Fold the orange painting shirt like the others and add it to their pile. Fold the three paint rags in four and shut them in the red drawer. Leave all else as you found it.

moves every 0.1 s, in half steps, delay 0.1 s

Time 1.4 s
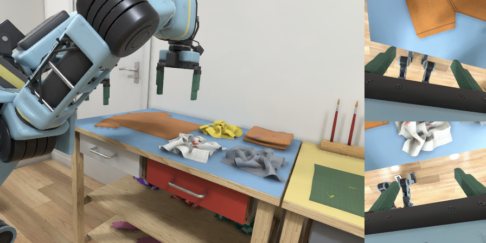C514 R494523416501600500586500449110e470485344 L411545479500600500586500448110e339510498

hold
R504476498505502496500
R511440493513508490500
R513416490518510485500
R513410490518510485500
R515410491520512487500
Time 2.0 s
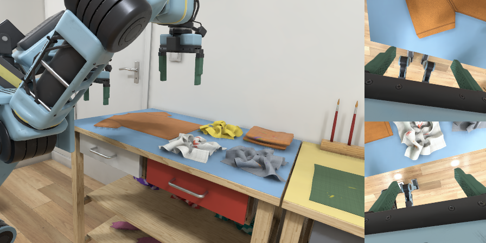C514 R496510415509599510583499444110e467483342 L411545479500600500586500448110e339510498

R515412491520512487500
R515412491519510484500e488492497
R515410491519510484500e490492501
R516412489518512485500
R515410488518512485500
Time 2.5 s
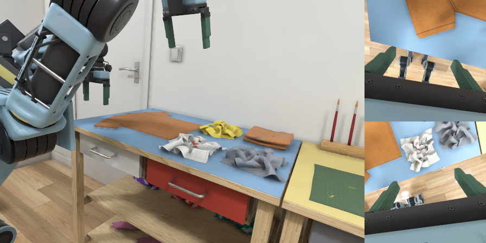C514 R500485412524593527576499435110e463480340 L411545479500600500586500448110e339510498

R510434492515508488500
R507472497
hold
hold
R497500501
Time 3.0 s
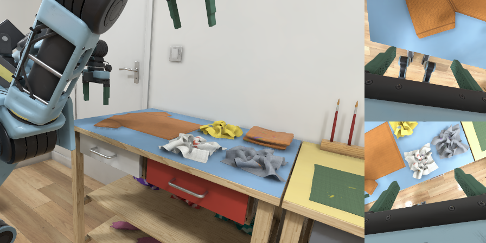C514 R502474411531589533573500432110e459477342 L411545479500600500586500448110e339510498

B501498500
R500500500 B503493500
B506487500
B510480500
B512474500
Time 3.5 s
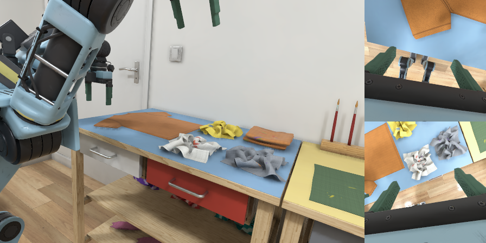C514 R506474410531589533573500432110e462477341 L415545479500600500586500448110e342510498

B514470500
B515468500
B516467500
B516467500
B515468500
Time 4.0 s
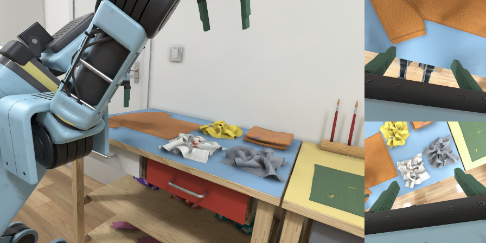C514 R525474408531589533573500432110e480477339 L434545477500600500586500448110e360510496

B514470500
B512474500
B509480500
B506486500
B504493500
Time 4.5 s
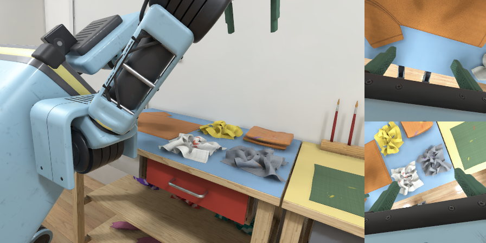C514 R541474407531589533573500432110e497477338 L450545475499600500586501448110e376510494

hold
hold
hold
hold
hold
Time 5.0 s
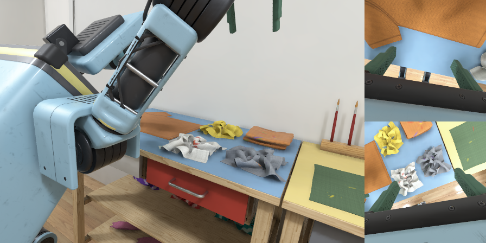C514 R542474407531589533573500432110e499477338 L450545475500600500586500448110e378510494

hold
hold
R481528519500498500494 L486506503504500498494
R461558540500496500487 L474514508509500494487
R452568548501496498500e523524479 L469518509511500493500
R453566546503496499494e526524485 L469516509510502495494
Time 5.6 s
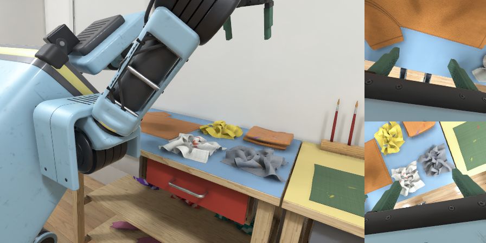C514 R538480411531589533574500433097e500479335 L448547476502600503586500448097e375511496

R456566545502496501500 L470516507510502495500
R453566546502496501494 L470516507511500493494
R451566545501496498500 L469516509510500492500
R454566544501494498493 L469514509509500494493
R456566545e522510518 L470516507510500495500
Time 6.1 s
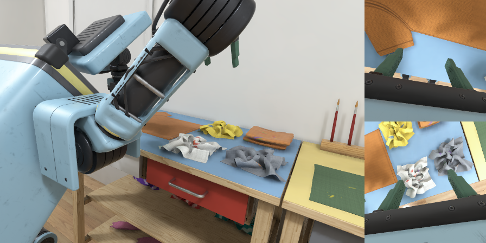C514 R525499423531588536576500435085e504482333 L439551478509599514585500448085e364512500

R455568547502496501494e523510524 L470516507510502495494
R455568547502494501500 L469516509510502495500
R453566546502494501493e508496529 L469514509511500493493
R454566544e511496535 L470514507511500493500
R456566545501496498494e519502545 L470516507509500494494
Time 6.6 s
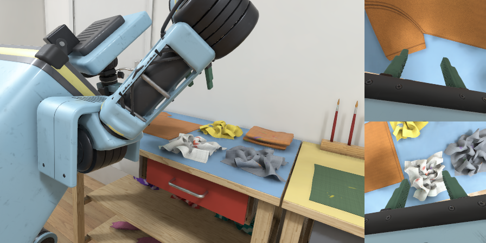C514 R512517436529588538579500439065e507482340 L431555480515596524585500447065e354514502

R454566544501496498500e524510552 L469516509509500494500
R454566544503496499494e524510557 L469516509510502495494
R456566545503494499500e525514562 L470514507510502495500
R456566545500494500493e527520571 L470514507511500493493
R455568547500496500500e521522576 L470516507511500493500
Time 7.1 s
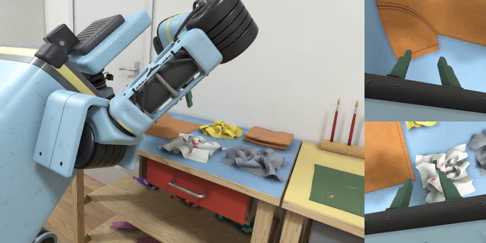C514 R499535449529587540581500442053e513484355 L422560482521592532584500446053e344516503

R455566547503496499494e522526579 L469514509509500494494
R454566544503496499500e523538585 L469514509509500494500e463520503
R458562542502496501500e521544581 L472514507510500495500
R474540526e513530551 L483510504507500497500
Re504510517
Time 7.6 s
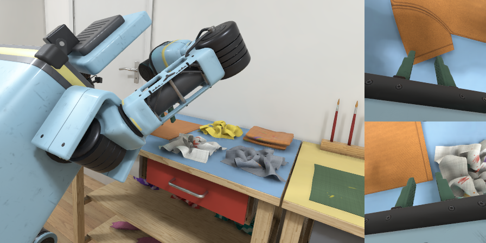C514 R487554461527587542584500445040e518493377 L414564484527587541584500446040e335520504

R498500499
hold
R502504501 L499502502
R499524502e507514511 L501508503
R495548504e517534527 L504516505
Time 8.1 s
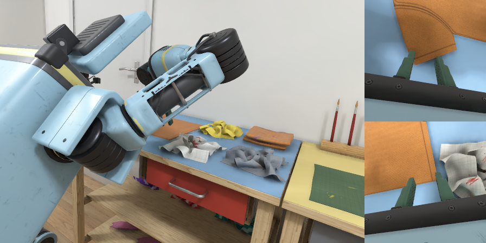C514 R486556462527587542584500445040e519494380 L413564485527587542584500446040e334520504

R494560506e516536531 L507520507
R496556507e514538530 L507520507
R496538502e512532522 L503516502
R499522502e512526512 L500514500
R500512500 L501512498
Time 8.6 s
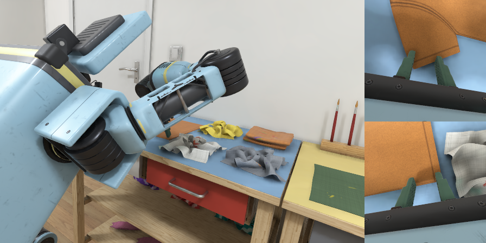C514 R484569463527587542584500445040e523503387 L415569486527587542584500446040e335523505

R500512500 L500512500
L500506500
R500506500
hold
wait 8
R499506502500500500490 L500504500500500500490
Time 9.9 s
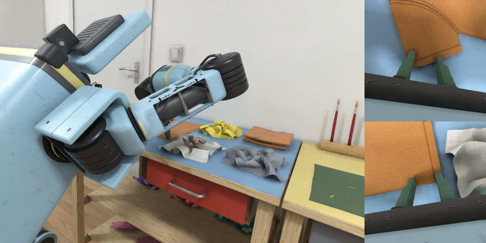C514 R484570463527586542584500445040e523505387 L415571486527586542584500446040e335524505

R496506502500500500490 L499504502500500500490
R496506502499500502490 L499504502500502500490
R496506502497500501490 L500504500497502501490
R495506504 L500504500497500501500
R495506504500500500490 L499504502500500500490
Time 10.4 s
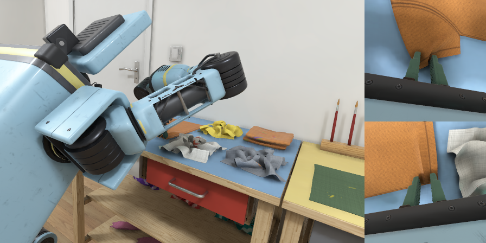C514 R484570464528586542584500445020e523504388 L414571486527587542584500445020e335524505

R496504502499500502490 L499504502500500500490
R494504501499500502495 L499504502498500499495
R493504503500498500495 L499504502498500499495
R493504503
hold
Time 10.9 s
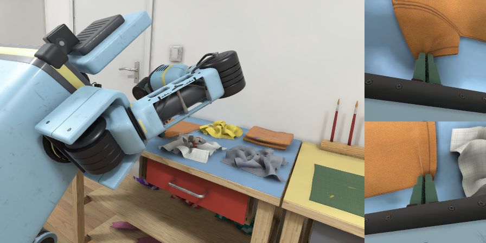C514 R482570465528586543584500446003e522504390 L414571486528586542584500445003e334524505

R499504502
hold
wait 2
R502496504492502505500 L501486506494500506500
R504486505488500509500 L505468510488500509500
R505480508485500509500 L509458515485500509500
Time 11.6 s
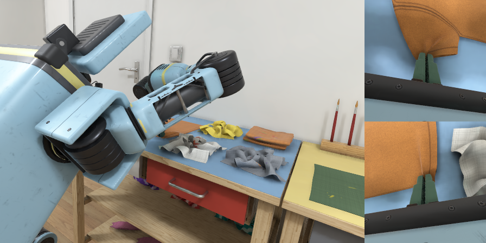C514 R482570465526588539584500445003e521504390 L414568487526588540584500445003e334524505

R506480509485500509500 L510456518485500509500
R505480510485500509500 L512458522485500509500
R507480511487500510500e501510510 L516460524485500509500
R509482512487500510500e508528517 L518462528488500509500
R509484515485498509500e515552528 L521464531488500509500
